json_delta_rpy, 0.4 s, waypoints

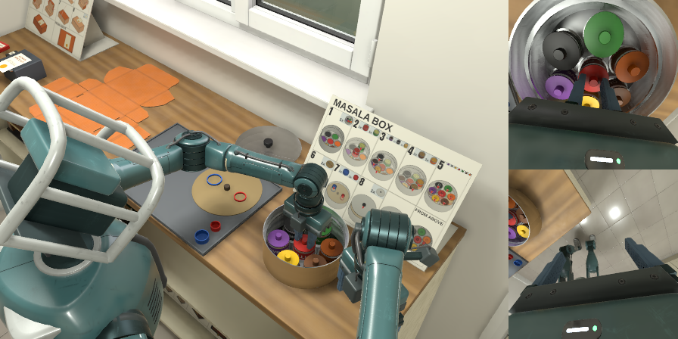R 442 -237 290, 0 0 -100, 0 -100 0, 110. L 535 90 61, 1 0 -100, 37 -93 0, 28. Base. Camera 86 -553 1035, 31 65 -69, 90 -43 0

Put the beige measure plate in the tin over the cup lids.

{"right": {"position": {"x": 0.0, "y": 0.0, "z": -0.1}}, "left": {"position": {"x": -8.5, "y": 30.9, "z": 52.2}, "rotation": {"roll": -0.1, "pitch": -0.1, "yaw": 0.0}}}
